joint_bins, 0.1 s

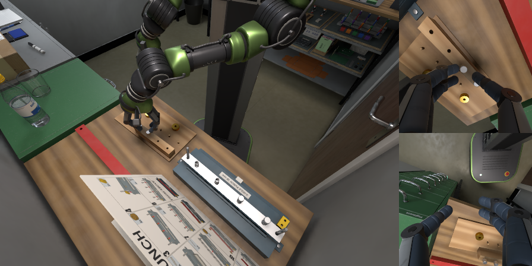R joints 2 -49 126 -41 -77 -85, 151 -294 104, 0 0 -100, -6 100 0, 44, tips 0 -31 145, 12 30 147, -12 30 147. L joints -48 14 74 14 -50 158, 421 -194 84, 0 1 -100, 42 -91 -1, 21, tips 0 20 145, 12 -19 147, -12 -19 147. Torso joints 812. Base. Camera 733 97 604, -55 -17 -82, -33 95 2

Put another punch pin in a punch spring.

128 128 128 128 128 128 90 128 128 128 128 128 128 128 128 128 128 128 124 129 132 127 43 128 128 128 128 128 128 128 128 128 128 128 128 128
